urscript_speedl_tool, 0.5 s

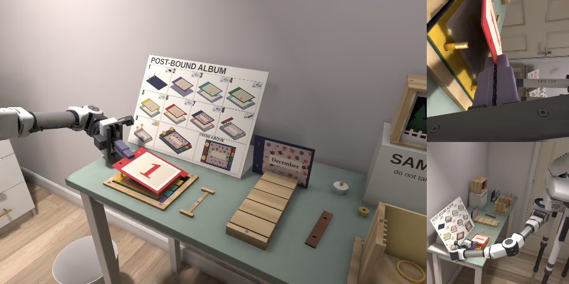R -228 412 665, 70 21 -69, 19 -98 -10, 1. Base. Camera 468, 0 48 88, 100 -1 0

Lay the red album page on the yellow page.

speedl(in_tool([-0.002, -0.018, 0.002, 0.03, 0.00, 0.00]), a=5)
rq_move(254)
set_base([0.000, 0.000, 0.000])
